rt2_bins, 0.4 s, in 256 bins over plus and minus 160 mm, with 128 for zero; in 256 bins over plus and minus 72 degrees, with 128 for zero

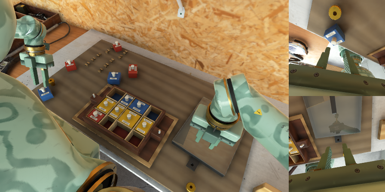R 398 -299 156, 0 0 -100, 1 -100 0, 30. L 313 360 102, -40 -15 -90, 33 -95 1, 36. Base. Camera 114 -270 639, 53 34 -78, 54 -84 0

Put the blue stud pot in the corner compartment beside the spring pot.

0 128 128 128 128 128 128 186 126 134 125 128 129 128 172 128 128 128
